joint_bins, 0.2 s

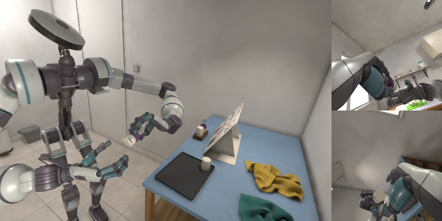R joints 35 43 -28 123 -77 12 -124, 614 -41 232, 0 94 34, 97 7 -22, 85, tips 21 5 153, 30 111 155, 6 111 155. L joints 86 61 -77 109 16 43 67, 613 62 272, 1 -94 -34, -14 34 -93, 39, tips 23 -27 153, 30 -85 154, 6 -88 154. Torso joints 468. Camera 1123 -333 640, -61 70 -37, 74 67 5

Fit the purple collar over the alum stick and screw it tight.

150 139 98 130 96 106 167 162 128 134 127 128 126 127 128 123 128 128 128 128 128 128 128 128 51 128 123 126 128 131 127 128 130 128 129
